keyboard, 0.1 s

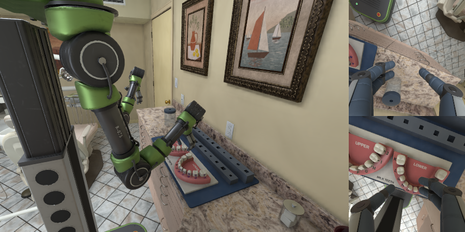R 61 467 746, 10 99 12, 74 1 -68, 49, tips 0 -33 145, 12 32 146, -12 32 146. L -286 366 1215, 2 99 10, -65 -7 76, 50, tips 0 34 146, 12 -33 146, -12 -33 146. Base. Camera 634, 0 37 93, 100 -1 0

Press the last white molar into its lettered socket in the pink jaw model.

esc
